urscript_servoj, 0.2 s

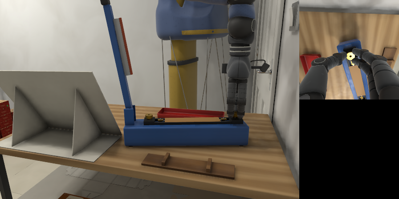R joints -14 82 1 86 -76 -8 160, 496 -853 108, 0 -1 -100, 25 -97 0, 13, tips 0 -17 176, 15 18 177, -15 18 178. Torso joints 908. Base. Camera 694 -1597 356, -57 78 -27, 81 58 -4
servoj([-0.2487, 1.4271, 0.0199, 1.5056, -1.3322, -0.1361, 2.7943])
rq_move(234)
set_thumb([0.000, -0.017, 0.176])
set_index([0.015, 0.018, 0.177])
set_middle([-0.015, 0.018, 0.178])
set_torso([0.908])
set_base([0.000, 0.000, 0.0000])

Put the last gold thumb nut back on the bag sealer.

servoj([-0.2469, 1.4261, 0.0170, 1.5042, -1.3307, -0.1356, 2.7873])
rq_move(230)
set_thumb([0.000, -0.019, 0.176])
set_index([0.015, 0.020, 0.177])
set_middle([-0.015, 0.020, 0.178])
set_base([0.000, 0.000, 0.0002])
